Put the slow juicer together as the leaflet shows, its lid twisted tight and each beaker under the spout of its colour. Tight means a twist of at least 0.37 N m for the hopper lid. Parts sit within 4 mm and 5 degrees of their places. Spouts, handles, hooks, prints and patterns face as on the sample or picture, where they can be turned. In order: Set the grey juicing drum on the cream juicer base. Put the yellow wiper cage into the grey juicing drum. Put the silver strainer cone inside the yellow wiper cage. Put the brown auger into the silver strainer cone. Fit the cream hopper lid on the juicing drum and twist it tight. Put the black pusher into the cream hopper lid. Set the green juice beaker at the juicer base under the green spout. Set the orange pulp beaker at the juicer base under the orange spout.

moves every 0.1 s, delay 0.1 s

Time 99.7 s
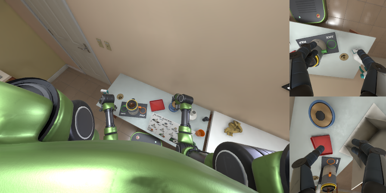C564 R580718334497600492512492401070t500456646i512543647m488543647e560654238 L421709327500600500407500537103t500560646i512440647m488440647e456651236

R577512491502518498500
R577513491502519498500
R577515491502518498500
R576517491502518498500
R575520491502518497500
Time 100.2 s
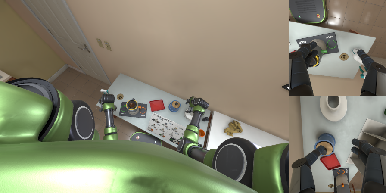C564 R613724330496600495485494401070t500456646i512543647m488543647e565653244 L421709327500600500407500537103t500560646i512440647m488440647e456651236

R568526491502516497500
R557530492502514498500
R538529495501510498500
R521524497500506498500
R508515498
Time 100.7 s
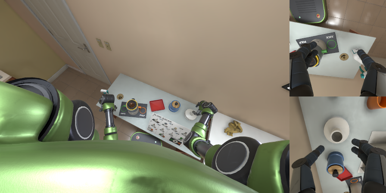C564 R634735327497600497467497406070t500456646i512543647m488543647e574651251 L421709327500600500407500537103t500560646i512440647m488440647e456651236

hold
hold
R499499500
hold
R499500500t500504500i500496500m500496500
